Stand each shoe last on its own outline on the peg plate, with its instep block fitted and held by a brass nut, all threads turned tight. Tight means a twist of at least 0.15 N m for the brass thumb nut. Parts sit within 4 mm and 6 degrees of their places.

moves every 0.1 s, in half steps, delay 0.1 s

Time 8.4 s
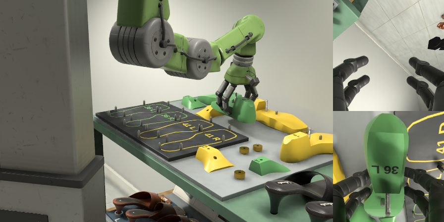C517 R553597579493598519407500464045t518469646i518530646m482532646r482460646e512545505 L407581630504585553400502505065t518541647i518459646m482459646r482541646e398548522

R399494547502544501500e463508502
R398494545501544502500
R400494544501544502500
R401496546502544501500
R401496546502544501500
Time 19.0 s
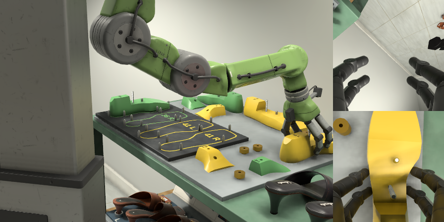C517 R600609531532594514559492420066t518461647i518543647m482536647r482464647e510550487 L407581630504585553400502505065t518541647i518459646m482459646r482541646e398549523

Rt500540485i500444476m500447473r500552474
Ri500446477m500449474
Rm500449474r500551475
Rt501538486
hold
R499494498
R500470500
R499440502
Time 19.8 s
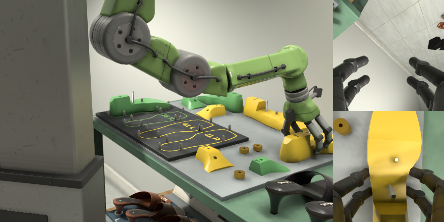C517 R600609531532594514559492420060t519464646i518540646m482534646r482466646e510550487 L407581630504585553400502505065t518541647i518459646m482459646r482541646e398549523

R492410515
R479396531
R469404554
R460428573
R454454589
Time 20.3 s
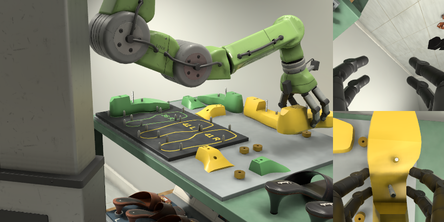C517 R597590537532594514559492420060t519464646i518540646m482534646r482466646e511544489 L407581630504585553400502505065t518541647i518459646m482459646r482541646e398549523

R450472597
R446488596
R443498593
R434500585
R423502575
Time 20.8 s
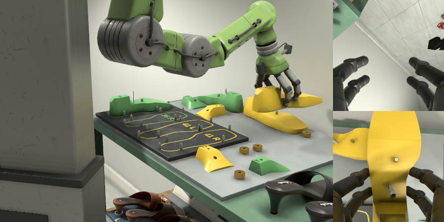C517 R584584563532594513559491419060t519464646i518540646m482534646r482466646e512542499 L407581630504585553400502505065t518541647i518459646m482459646r482541646e398549522

R411502562
R401502548
R394502529
R390502514e462504483
R390504499e462504473
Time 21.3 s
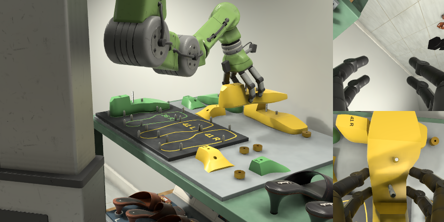C517 R561586579532594514559492419060t519464646i518540646m482534646r482466646e505543502 L407581630504585553400502505065t518541647i518459646m482459646r482541646e398549522

R389502489e464506468
R391502480e468504461 Le501502502
R393504473
R393504473500500500500
R393506472
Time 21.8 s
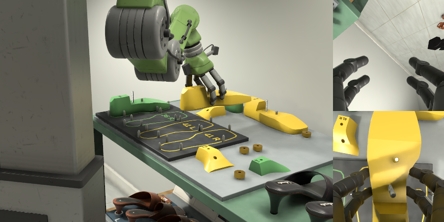C517 R531588577533593514559492419060t519464646i518540646m482534646r482466646e496544493 L407581630504585553400502505065t518541647i518459646m482459646r482541646e398548522

R395510473
R402518475
R428528480
R455532486
R479522491
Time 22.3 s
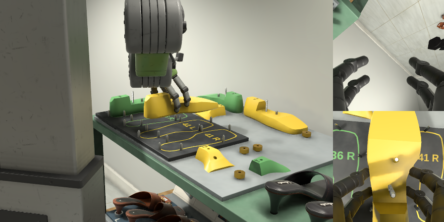C517 R505593571533593515559492419060t519464646i518540646m482534646r482466646e492546486 L407581630504585553400502505065t518541647i518459646m482459646r482541646e398548522

hold
hold
hold
R499512498504498499500
R498526499
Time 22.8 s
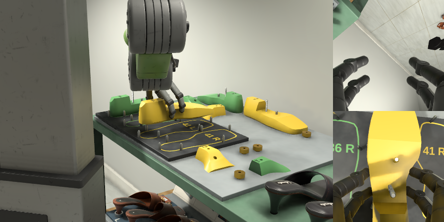C517 R503596570532594514559492420060t519464646i518540646m482534646r482466646e492547485 L407581630504585553400502505065t518541647i518459646m482459646r482541646e398548522

R499526498501500498500
R499516498501500498500
R499514496
R499514498
R499516498
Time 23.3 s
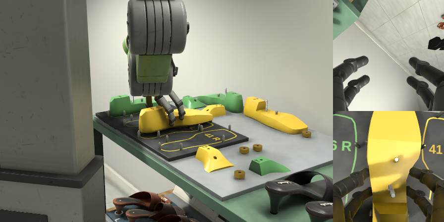C517 R503603570533593516559492420060t519464646i518540646m482534646r482466646e492550484 L407581630504585553400502505065t518541647i518459646m482459646r482541646e398548522

R499514498
R499508496
hold
Ri501446477m501449474r501550475
hold
R499500498t500529491i501457486m501459484r501540484
Rt500510498i500484498m500485497r500515497
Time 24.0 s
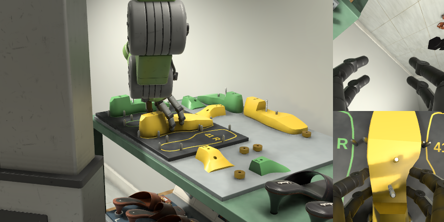C517 R503606570534593516559492420060t519464646i518540646m482534646r482466646e492551484 L407581630504585553400502505065t518541647i518459646m482459646r482541646e398548522

R499498498t500499500i500500501m500500501r500500501
Rt500499500i500501500m500501500r500499500
Rt500499500i500501500m500501500r500499500
R501500498t500498500i500501500m500501500r500498500
Rt500496500i500503500m500505500r500495500
Rt500496500i500504500m500506500r500493500
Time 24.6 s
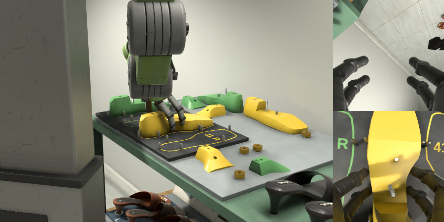C517 R503606570534593516559492420067t519461646i518543647m482537647r482463647e492551484 L407581630504585553400502505065t518541647i518459646m482459646r482541646e398548523

Ri500503500m500505500r500495500
Ri500499500m500502500r500498500
Ri500497500
R499498498i500496500
R499494498
R502472499
